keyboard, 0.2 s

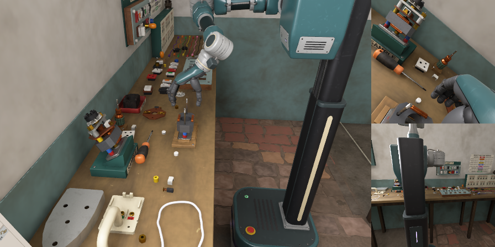R 0 436 883, 0 100 -2, -100 1 9, 71, tips 15 4 125, 20 90 126, 4 90 126, -13 90 122, -27 91 108. Base. Camera 1375, 0 51 86, 100 0 0

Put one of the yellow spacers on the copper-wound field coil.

> r24 x1
